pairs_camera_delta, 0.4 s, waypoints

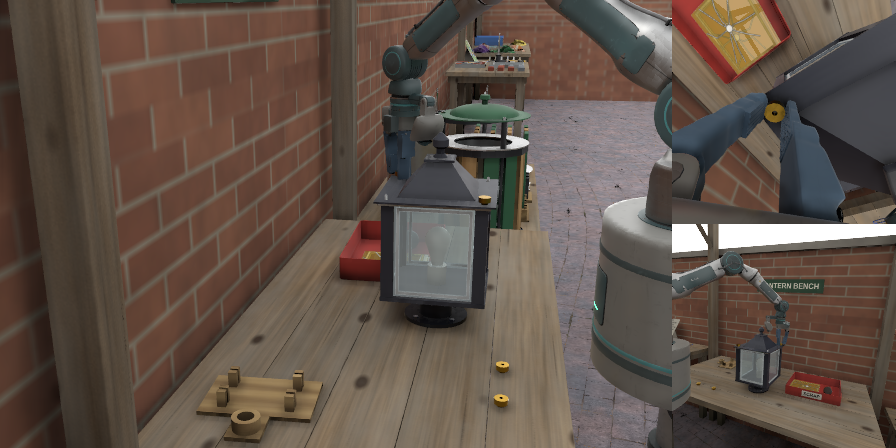R 152 -115 1694, 1 96 29, 49 25 -84, 22. Base. Camera 684, -1 -96 -29

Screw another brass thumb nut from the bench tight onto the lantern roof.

position x=-10 y=-1 z=-1 rotation rx=+0.3 ry=+51.2 rz=+16.0 grip=-4 | base forward=+0 left=+0 turn_left=+0.0
